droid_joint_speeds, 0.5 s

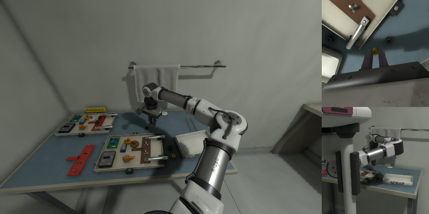R joints 48 102 -86 98 103 -93 -94, 754 17 63, -1 0 -100, 58 81 -1, 17. Torso joints 481. Base. Camera 258 -5 519, 83 -5 -56, -6 -100 0

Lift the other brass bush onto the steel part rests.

[-0.05, -0.13, -0.18, -0.09, -0.15, 0.15, 0.14, 1.00, 0.002, 0.000, 0.000, 0.000]
